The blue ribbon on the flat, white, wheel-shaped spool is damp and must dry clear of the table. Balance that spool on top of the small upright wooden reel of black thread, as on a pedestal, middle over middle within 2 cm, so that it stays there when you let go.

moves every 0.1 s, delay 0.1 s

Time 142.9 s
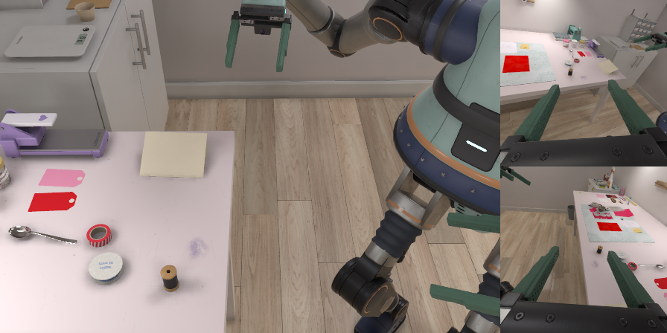C544 R501619441486534407401498514080e553649520 L554616337417531547537468587080e649651326

hold
R496505496
R490512491501500500500
R483519485502500500500
R477525479503501499500
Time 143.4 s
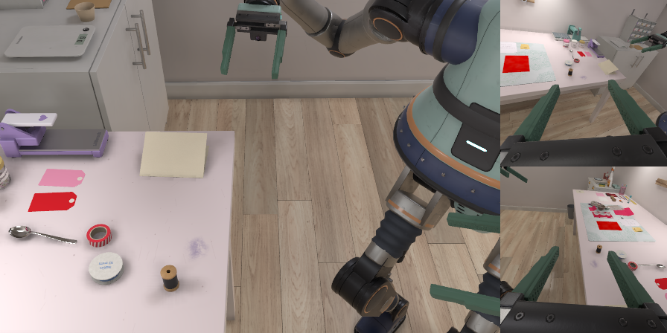C544 R498622438486535407401498514080e552649520 L554616337417531547537468587080e649651326

R472528476503501499500
R469530474504501500500
R468529473505502500500
R467528472505502499500
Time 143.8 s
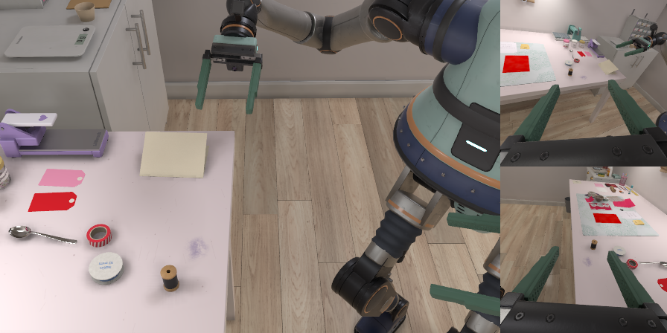C544 R484636426486540410401499515080e541645519 L554616337417531547537468587080e649651326

R466528473505502499500
R466527473506502499500
R465526472506502499500
R465525472506502499500
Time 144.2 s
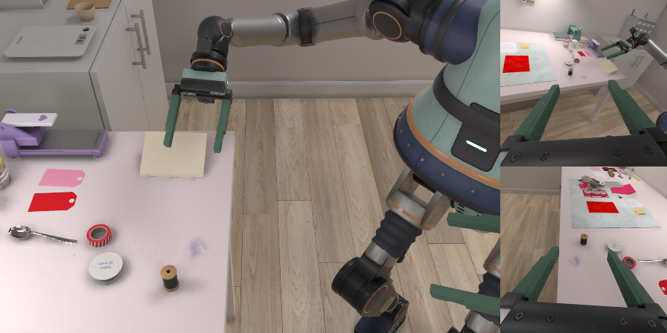C544 R471646415486547413401500516080e530639516 L554616337417531547537468587080e649651326

R466524475507503499500
R466523477507503499500
R467522478506503499500e478513462
R467524474507502499500e481523452
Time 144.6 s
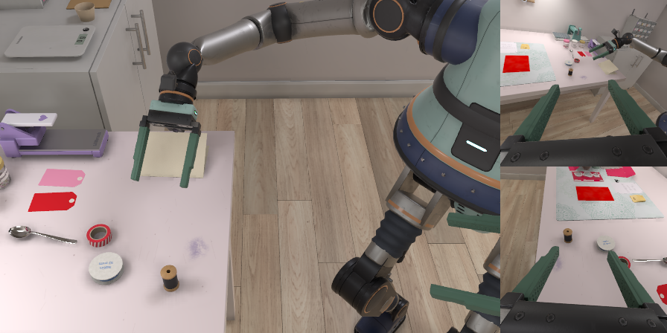C544 R457657403484556418402500519080e515632507 L554616337417531547537468587080e649651326

R468526472508502498500
R468526471508503498500
R469526472508503498500
R473526474508502498500
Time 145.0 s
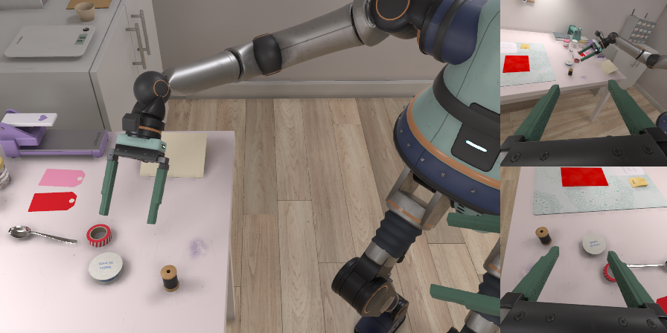C544 R443668391484565426402501522080e507639485 L554616337417531547537468587080e649651326

R479523479508502499500
R486520484506502499500
R493515490504501499500
R497508496
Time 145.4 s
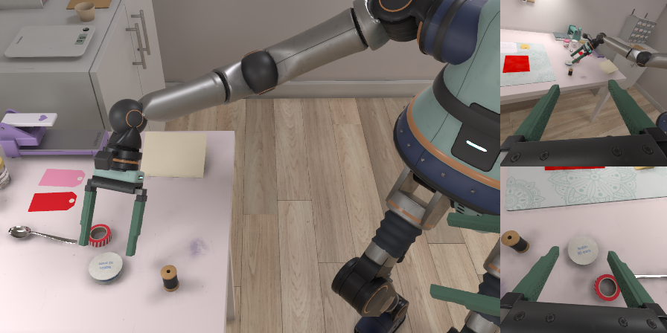C544 R435678382484572433403501524080e502637466 L554616337417531547537468587080e649651326

hold
hold
R500504495
R499508491500501501500
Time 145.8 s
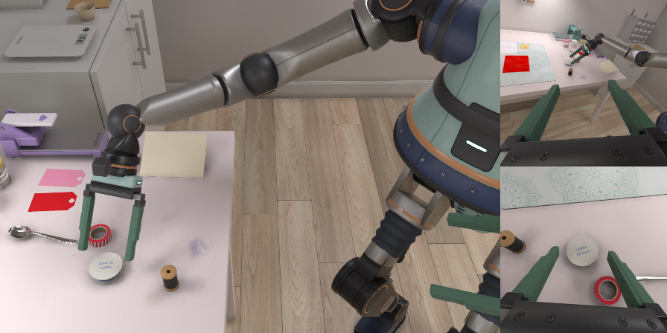C544 R434679382484573434403500524080e502637463 L554616337417531547537468587080e649651326

R499510490
R499510493
R500508495
R500506497
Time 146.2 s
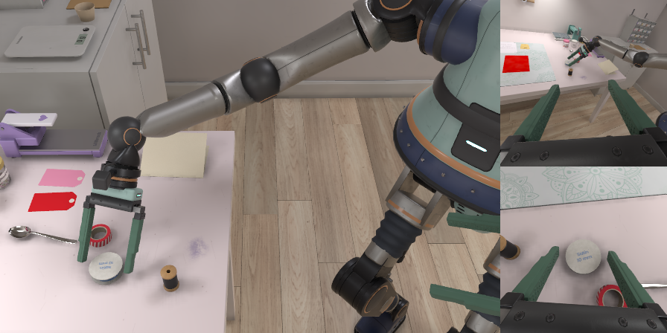C544 R434684378483573434403500525080e503638459 L554616337417531547537468587080e649651326

hold
hold
R500500500
hold
R500500500500500500477
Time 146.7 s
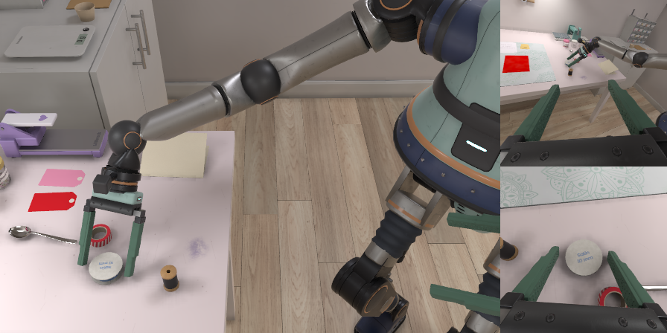C544 R434685377483573434403499525080e503638458 L554616337417531547537468587080e649651326

R500500500
hold
hold
R500499500
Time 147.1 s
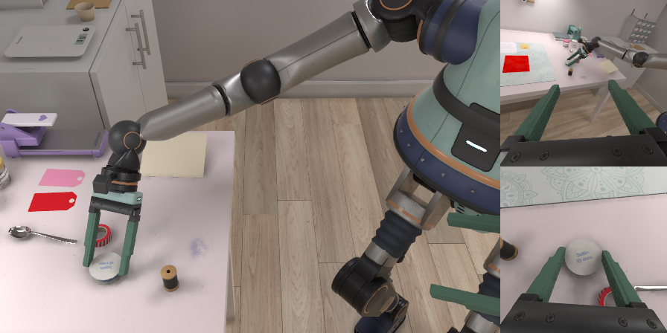C544 R434685377483573434403499525059e503638458 L554616337417531547537468587080e649651326

R501492500500498500500
R501483500500496500497
R504473500500494500500
R508467501500493500500
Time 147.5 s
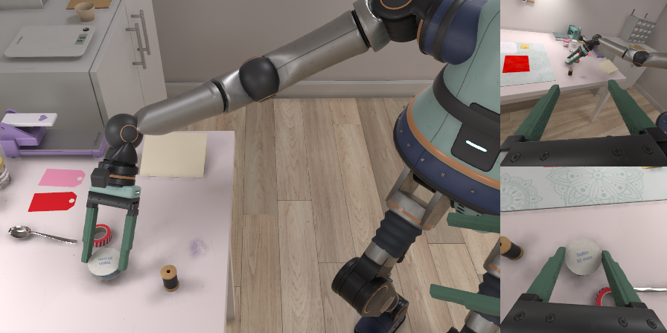C544 R435678377486573433402499519059e502636458 L554616337417531547537468587080e649651326

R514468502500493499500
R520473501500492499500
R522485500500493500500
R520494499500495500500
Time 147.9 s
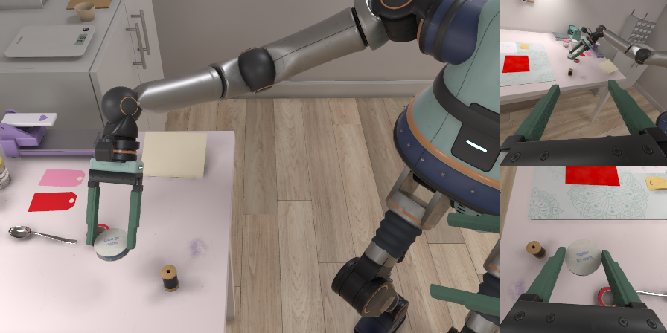C544 R441667378493573432400499510059e501634462 L554616337417531547537468587080e649651326

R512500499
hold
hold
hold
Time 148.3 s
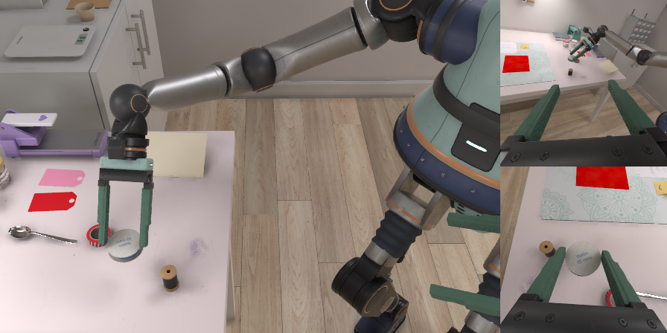C544 R446667378495573432400500507057e501635465 L554616337417531547537468587080e649651326

hold
R500506502500500500524e500499504
R500513505
R500520506
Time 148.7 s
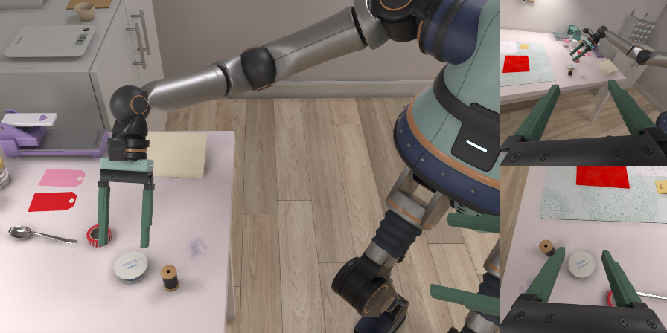C544 R446668379495573432400500507065e501635466 L554616337417531547537468587080e649651326

R501523504
R501524501
R500523500
R499519497
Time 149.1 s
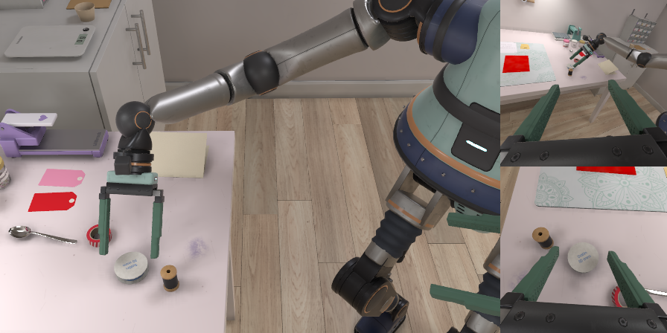C544 R446678380495573432400500507080e503638467 L554616337417531547537468587080e649651326

R500517495
R500512495
R500508497
hold
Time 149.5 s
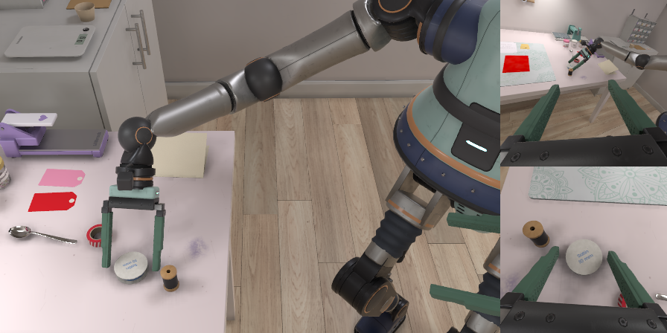C544 R446685378495573432400500507080e504641464 L554616337417531547537468587080e649651326

hold
hold
hold
R500500500500500500477
hold
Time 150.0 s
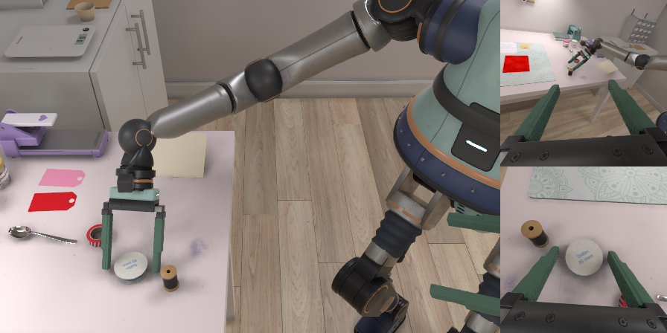C544 R446685378495573432400500507080e504641463 L554616337417531547537468587080e649651326

hold
hold
hold
R500500500500500500496
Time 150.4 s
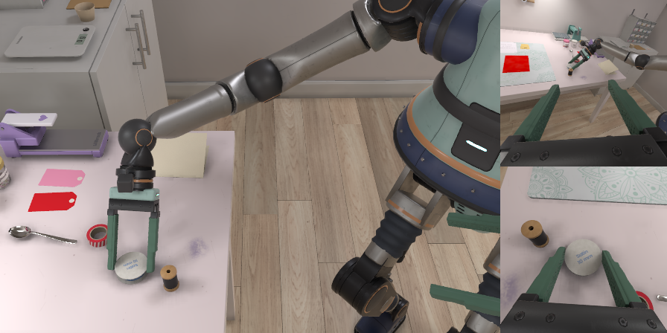C544 R446685378495573432400500507059e504641463 L554616337417531547537468587080e649651326

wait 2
R500499500
R500494500
R499487500
R499480500
R500475500
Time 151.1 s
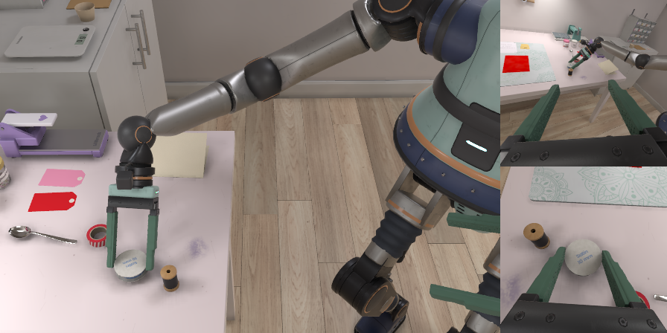C544 R446682378495573432400500507059e504640464 L554616337417531547537468587080e649651326

R500473500
R500474500
R500478499
R500484499
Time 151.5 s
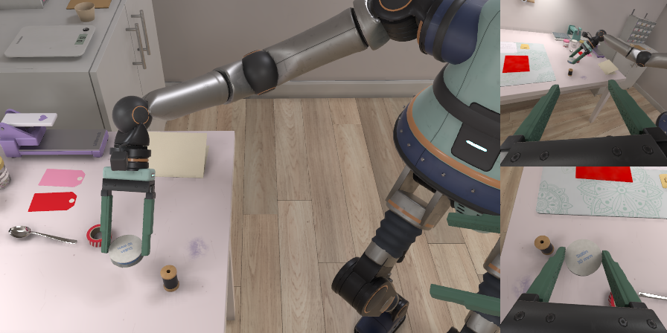C544 R445671378495573432400500507059e502637465 L554616337417531547537468587080e649651326

R500492500
R500497500
hold
hold
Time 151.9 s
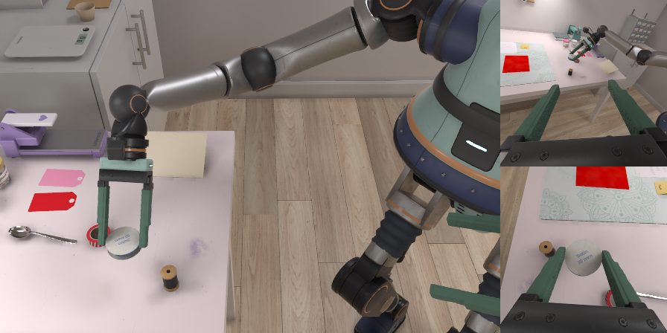C544 R446667378495573432400500507059e501635465 L554616337417531547537468587080e649651326

R508500497
R516500493
R522501490
R525502489e503506508
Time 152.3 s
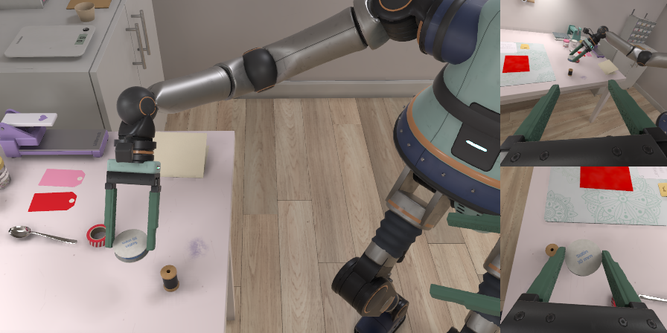C544 R452667375495573432400499507059e503637467 L554616337417531547537468587080e649651326

R526504489e503506508
R525506489
R520510491
R515512493
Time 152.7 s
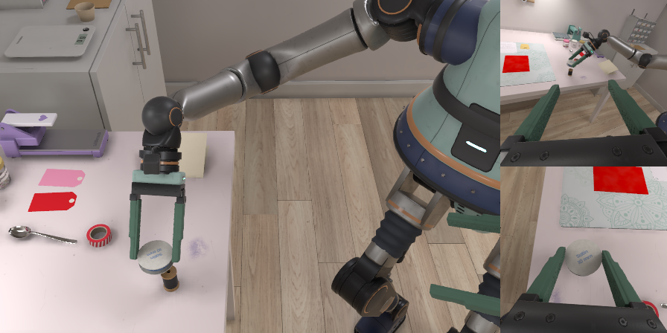C544 R461669371495573432400500507059e504640469 L554616337417531547537468587080e649651326

R508512496
R504511499
R501508500
R500504500
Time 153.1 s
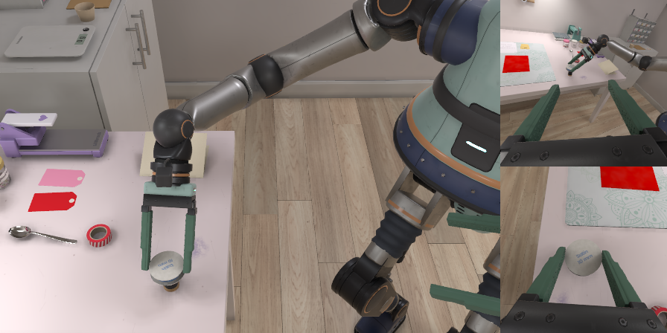C544 R465674370495573432400500507059e506642470 L554616337417531547537468587080e649651326

R500502500
hold
hold
R500502500500500500521
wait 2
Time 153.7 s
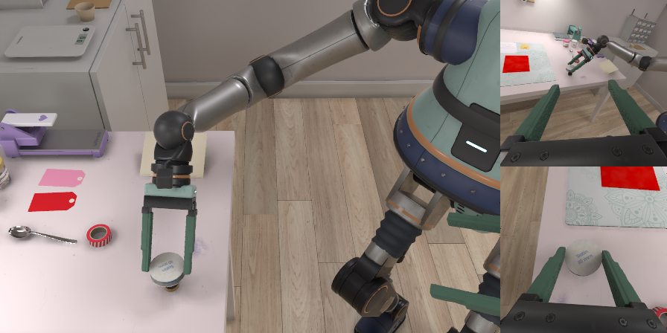C544 R465674370495573432400500507062e506643470 L554616337417531547537468587080e649651326

hold
hold
hold
R500495502
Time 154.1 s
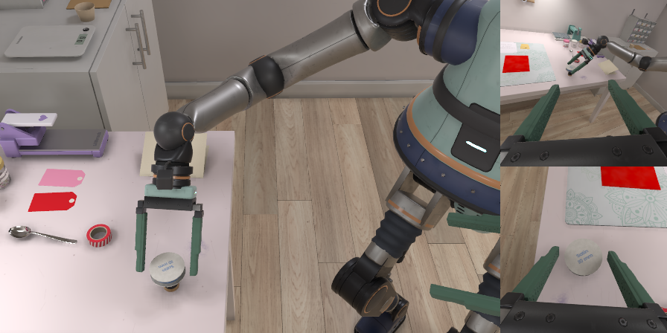C544 R464675370495573432400500507080e506643470 L554616337417531547537468587080e649651326

R500487506
R501476511
R501466515
R501460518
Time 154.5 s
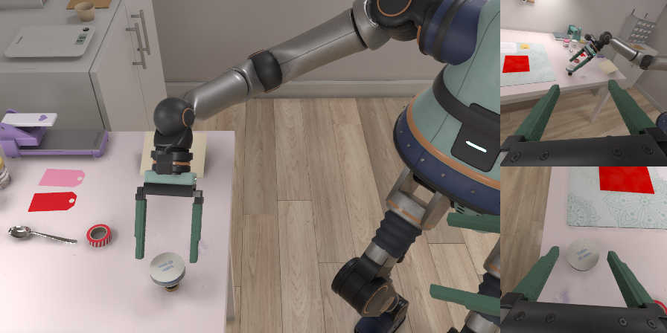C544 R465667373495573432400500507080e505641472 L554616337417531547537468587080e649651326

R501459518
R501464515500500499500
R501473511
R501483507
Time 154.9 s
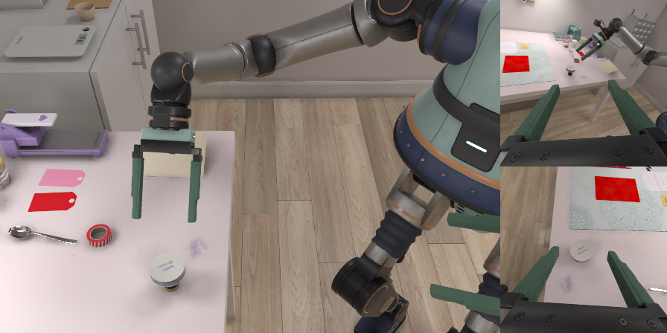C544 R465650381495573432400500507080e502634478 L554616337417531547537468587080e649651326

hold
R500499500
hold
hold
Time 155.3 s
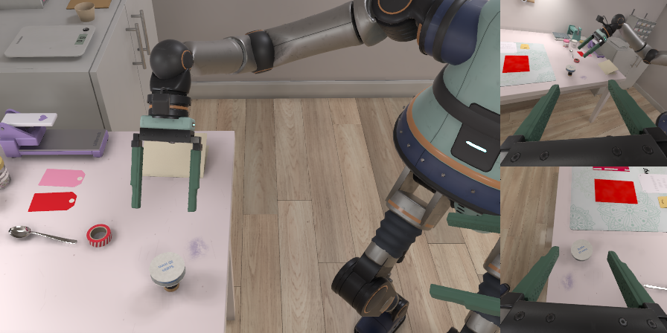C544 R465648382496573432400500507080e502633479 L554616337417531547537468587080e649651326

hold
hold
hold
hold
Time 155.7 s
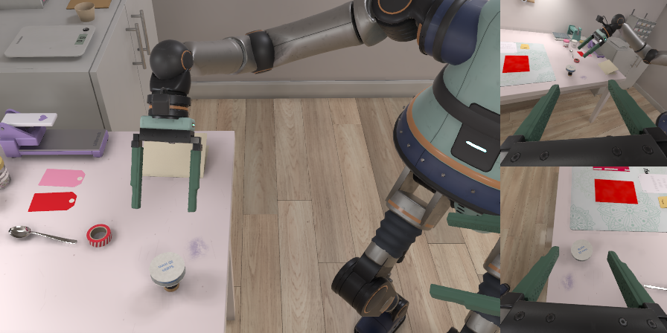C544 R465648382496573432400500507080e502633479 L554616337417531547537468587080e649651326

hold
hold
hold
hold
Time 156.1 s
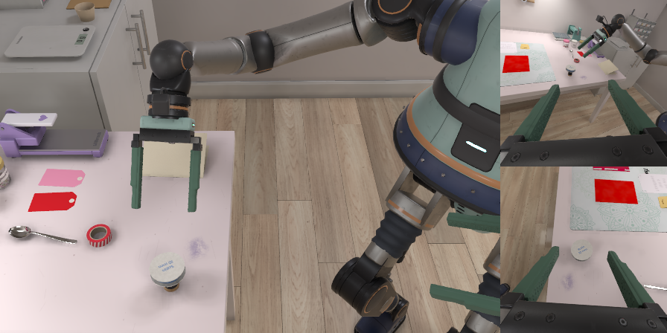C544 R465648382496573432400500507080e502633479 L554616337417531547537468587080e649651326

done
